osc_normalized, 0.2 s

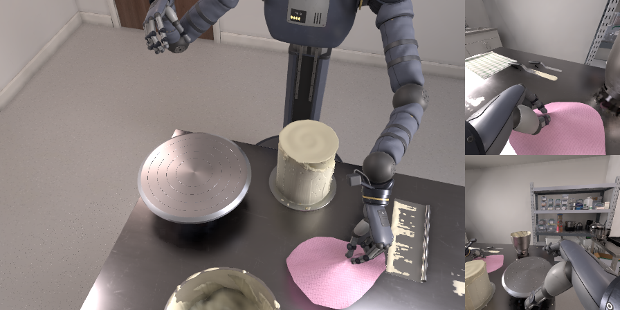R 416 -315 340, 40 63 -67, 91 -18 38, 96, tips 15 -12 123, 21 106 124, 4 106 125, -13 107 122, -28 104 102. L 794 254 87, 41 -41 -82, -71 -71 0, 0, tips 17 -38 124, 17 -55 124, 6 -45 63, -10 -43 56, -22 -42 51. Camera 1335 148 1034, -62 -21 -76, -29 96 -3

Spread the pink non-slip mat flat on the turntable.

[0.000, 0.000, 0.000, 0.000, 0.000, 0.000, -1.00, 0.000, 0.000, 0.000, 0.000, 0.000, 0.000, 0.000, 0.000, 0.000, 0.000, 0.000, 0.000, 0.000, 0.000, 0.000, -0.002, 0.000, 0.164, 0.000, 0.000, 0.000, 1.00, 0.000, 0.000, 0.000, 0.000, 0.000, 0.000, 0.000, 0.001, 0.006, 0.000, 0.000, 0.000, 0.000, 0.000, 0.000]
